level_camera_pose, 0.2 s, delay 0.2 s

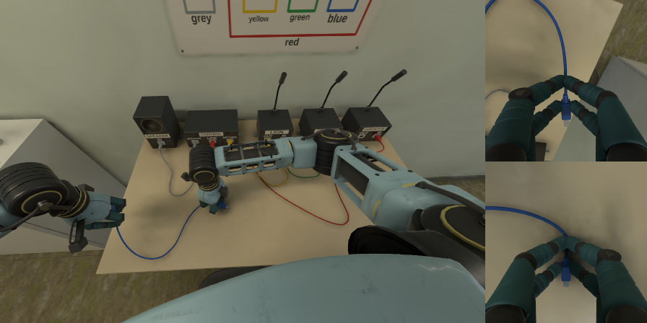R -91 563 228, 0 100 -1, 37 1 93, 0, tips 19 -4 131, 19 6 132, -19 11 130, -19 -12 130. L -348 480 150, -5 99 10, -96 -2 -30, 0, tips 18 2 130, 19 -7 131, -19 -11 130, -19 11 131. Base. Head -17 55. Camera 580, 0 82 57, 100 0 0
R477641307500600499537501593000t500500500i500500500m500500500r500500500 L413620287495599510404498470000t500500500i500500500m500500500r500500500 B500500500 E500500

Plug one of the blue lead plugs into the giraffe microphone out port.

R477636307500600499537501593001t500530478i500457462m500460469r500540469 Lt500472480i500541464m500540469r500459468
